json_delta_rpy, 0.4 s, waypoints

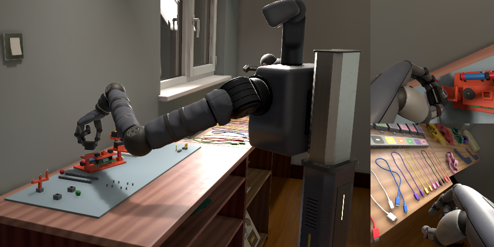R 572 -498 211, -4 -8 -100, 81 -59 1, 13, tips 15 27 124, 15 66 126, 7 44 74, -10 40 66, -22 39 60. L 636 415 126, 0 2 -100, -75 -66 -1, 28, tips 15 -25 124, 24 -67 125, 7 -67 125, -10 -42 56, -22 -41 51. Base. Camera -817 1217 551, 73 -65 -21, -66 -75 2

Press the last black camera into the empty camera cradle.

{"right": {"position": {"x": -0.1, "y": -0.1, "z": 0.0}, "grip": 0.12, "thumb": {"thumb_x": -0.1, "thumb_y": -0.2, "thumb_z": 0.0}, "index": {"index_x": 0.0, "index_y": 0.2, "index_z": 0.0}, "middle": {"middle_x": -0.1, "middle_y": -0.1, "middle_z": -0.2}, "ring": {"ring_x": 0.0, "ring_y": 0.1, "ring_z": 0.0}, "little": {"little_x": 0.3, "little_y": 0.0, "little_z": 0.0}}, "left": {"position": {"x": 16.8, "y": 0.1, "z": 0.1}, "rotation": {"roll": 0.4, "pitch": 0.5, "yaw": 34.2}, "grip": 0.14, "thumb": {"thumb_x": 3.3, "thumb_y": -30.6, "thumb_z": -11.0}, "index": {"index_x": -2.4, "index_y": 14.3, "index_z": -4.7}, "middle": {"middle_x": -1.3, "middle_y": 16.8, "middle_z": -6.9}, "ring": {"ring_x": -0.2, "ring_y": -0.3, "ring_z": -0.3}, "little": {"little_x": 0.4, "little_y": 0.0, "little_z": -0.1}}}
